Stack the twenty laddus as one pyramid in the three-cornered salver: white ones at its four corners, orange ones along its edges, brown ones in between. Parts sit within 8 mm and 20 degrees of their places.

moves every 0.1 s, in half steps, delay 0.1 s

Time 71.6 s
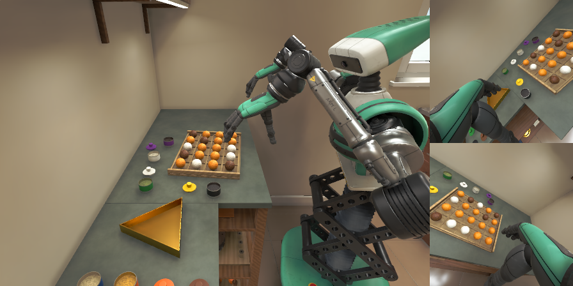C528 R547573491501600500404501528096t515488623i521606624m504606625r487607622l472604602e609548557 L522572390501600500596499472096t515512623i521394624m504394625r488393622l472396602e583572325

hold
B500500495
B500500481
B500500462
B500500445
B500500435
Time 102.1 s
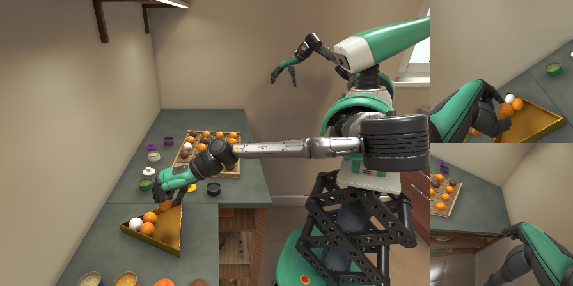C528 R584573542500600499417501555096t515488623i521606624m504606625r487607622l472604602e673559566 L463612369471596498595529507019t515477624i515431625m507456568r490459560l478460555e575547338

L494528464
L498520487500500502500
hold
Lt501496500
hold
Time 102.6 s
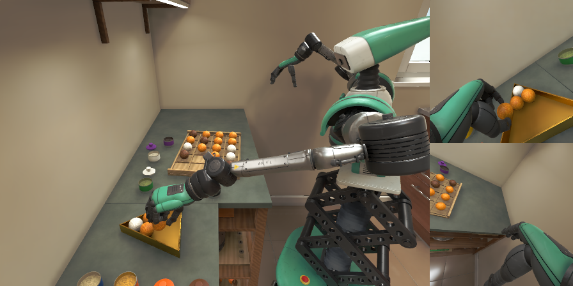C528 R584573542500600499417501555096t515488623i521606624m504606625r487607622l472604602e673559566 L462617360470595498595530507019t515477624i515431625m507456568r490459560l478460555e575549338

hold
hold
L500516500
L498532500
L496544499
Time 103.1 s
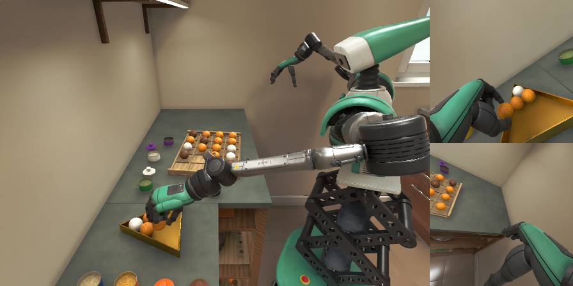C528 R584573542500600499417501555096t515488623i521606624m504606625r487607622l472604602e673559566 L462618360469595498595531507019t515477625i515431625m507456568r490459560l478460555e575549338

L496542497
L496534497
L498520498
L500510500
hold
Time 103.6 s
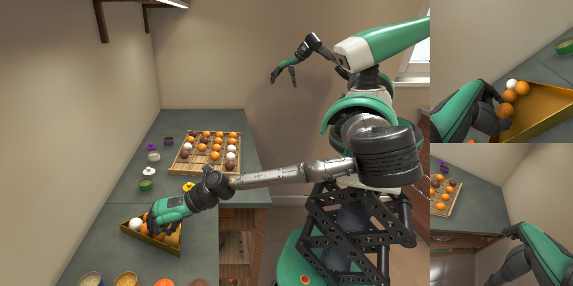C528 R584573542500600499417501555096t515488623i521606624m504606625r487607622l472604602e673559566 L461627360470595498595530507019t515477625i515431625m507456568r490459560l478460555e573554337

L500500500
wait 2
L500498500t500498500i500502500
L500496500t500501500i500501500
L500494498i500499500
L500492498t500502500i500498500
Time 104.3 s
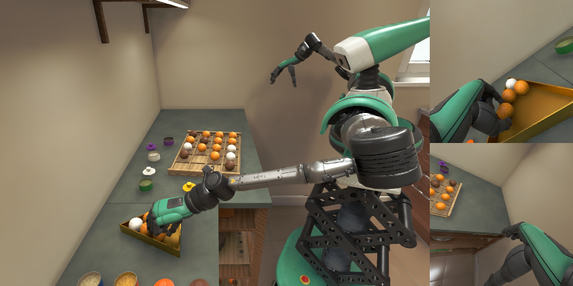C528 R584573542500600499417501555096t515488623i521606624m504606625r487607622l472604602e673559566 L461627360470595498595531507020t515478625i515430625m507456568r490459560l478460555e572554337

L502480500t500503500i500496500m500500501r500500501l500500501
L503466505t500508500i500492500m500500503r500500502l500500502
L515448521t500508500i500492500m500501504r500501503l501501503
L527442543500500498500i500494500m500501504r500501503l501501503
L543450566501498496500r500500502
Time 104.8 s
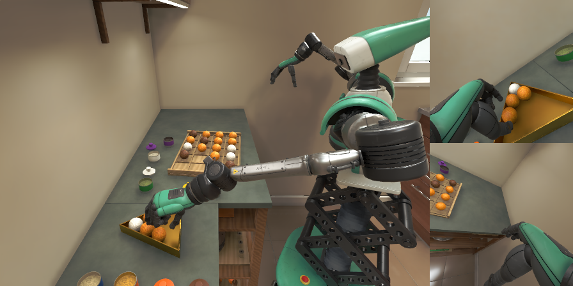C528 R584573542500600499417501555096t515488623i521606624m504606625r487607622l472604602e673559566 L462620362470595498595531507031t515486625i515422625m507457572r490460563l479460557e574551337

L553470582501498496500r500500502l500500502
L559488592501498494500m500500501
L559496594501498494500
L559500594501498492500r500500501
L559500594501498492500
